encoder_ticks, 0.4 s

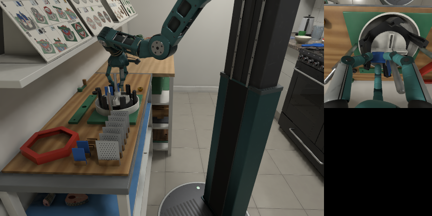R joints 50 26 74 -38 -97 -90, 327 -394 140, 8 -4 -100, 81 59 4, 30, tips 0 -23 153, 20 12 153, -20 12 153. Torso joints 836. Base. Camera 525 600 527, -35 -81 -47, -92 40 0
2618,2349,2887,1612,943,1021,30,0,-23,153,20,12,153,-20,12,153,836,0,0,2048

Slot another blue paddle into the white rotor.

2616,2331,3051,1607,892,866,29,0,-23,153,20,12,152,-20,12,153,836,0,0,2048
